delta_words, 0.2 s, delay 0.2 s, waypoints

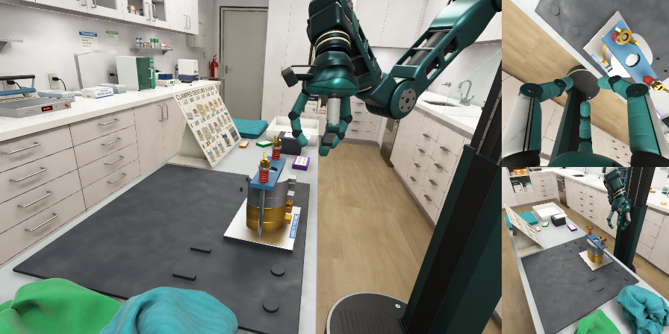R 141 149 506, -1 100 1, 0 -1 100, 47, tips 0 -32 153, 27 16 152, -27 16 152. Base. Camera 1287, 2 38 93, 100 -5 0

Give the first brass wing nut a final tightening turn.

R right 42 down 4 near 10 ccw 1 tipright 1 open 1t500499500i500500500m501500500 B500500500
